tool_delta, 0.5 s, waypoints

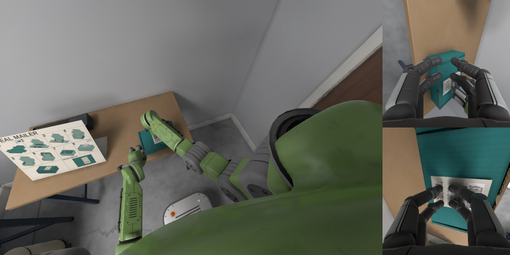R -229 779 451, -13 95 28, 38 31 -87, 9, tips 18 -13 147, 18 12 146, -18 12 146, -18 -13 147. L -302 739 290, -28 71 65, -29 -71 65, 16, tips 18 16 146, 18 -16 146, -18 -16 146, -18 16 146. Base. Camera 869, 0 85 53, 100 0 0

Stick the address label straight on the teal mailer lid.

R501539495499500500510t500500500i500510503m500507503r500500500 L500500501500501500500i500500500m500500500r500500500 B500500500
